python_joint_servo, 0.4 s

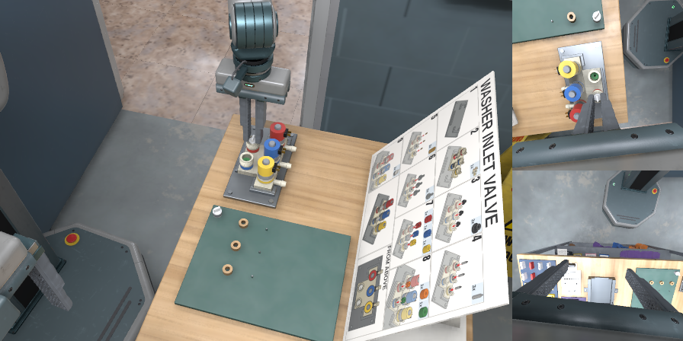R joints 101 56 -81 124 -75 101 -110, 475 -277 238, 0 0 -100, 0 100 0, 128. L joints 82 54 -87 117 -96 89 -21, 529 281 62, 0 0 -100, -99 -11 0, 14. Torso joints 713. Camera 777 -346 776, -23 59 -78, 93 36 0
right.servo_j([1.766, 0.975, -1.416, 2.169, -1.300, 1.766, -1.913])
right.gripper.move(0.128)
left.servo_j([1.435, 0.945, -1.522, 2.051, -1.672, 1.550, -0.360])
left.gripper.move(0.014)
torso.move(0.713)

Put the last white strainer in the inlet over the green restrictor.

left.servo_j([1.462, 0.942, -1.507, 2.057, -1.640, 1.577, -0.357])
